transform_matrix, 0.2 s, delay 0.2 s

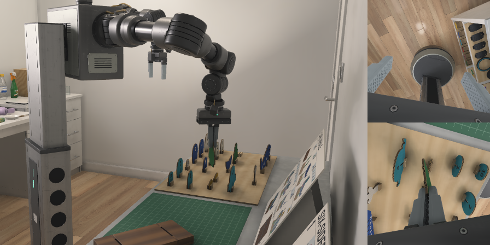R 283 -542 166, 0 0 -100, -89 46 0, 3. L 501 168 333, 0 0 -100, 0 -100 0, 110. Base. Camera -604 -1583 515, 58 79 -20, 81 -59 3
right matrix: -0.456 -0.890 0.003 0.283 -0.890 0.456 0.004 -0.542 -0.005 -0.001 -1.000 0.166; gripper: 0.003
left matrix: 1.000 0.000 -0.001 0.501 0.000 -1.000 0.000 0.168 -0.001 0.000 -1.000 0.333; gripper: 0.110
base: 0.000 0.000 0.000

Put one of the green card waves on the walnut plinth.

right matrix: -0.352 -0.936 0.000 0.194 -0.936 0.352 -0.001 -0.600 0.001 0.000 -1.000 0.156; gripper: 0.000
left matrix: 1.000 0.000 0.000 0.501 0.000 -1.000 0.000 0.168 0.000 0.000 -1.000 0.333
